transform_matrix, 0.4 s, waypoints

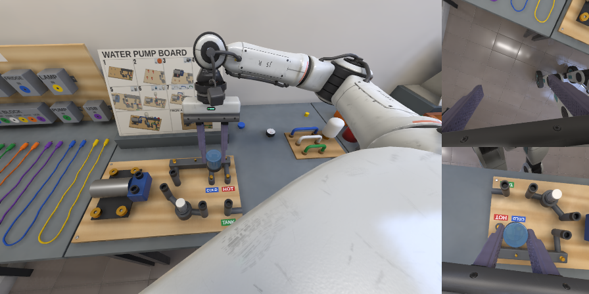R 372 -180 151, -23 15 -96, 55 84 -1, 43. L 330 430 270, 0 0 -100, 0 -100 0, 128. Base. Head -34 49. Camera 135 -44 510, 54 -37 -76, -56 -83 0
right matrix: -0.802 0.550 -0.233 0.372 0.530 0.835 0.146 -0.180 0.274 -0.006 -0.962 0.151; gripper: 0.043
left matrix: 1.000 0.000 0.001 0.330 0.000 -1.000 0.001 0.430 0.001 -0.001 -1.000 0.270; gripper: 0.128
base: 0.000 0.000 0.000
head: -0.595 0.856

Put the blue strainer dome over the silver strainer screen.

right matrix: -0.960 -0.022 -0.278 0.344 -0.020 1.000 -0.010 -0.083 0.278 -0.004 -0.961 0.153; gripper: 0.037
left matrix: 1.000 0.000 0.001 0.330 0.000 -1.000 -0.001 0.430 0.001 0.001 -1.000 0.270
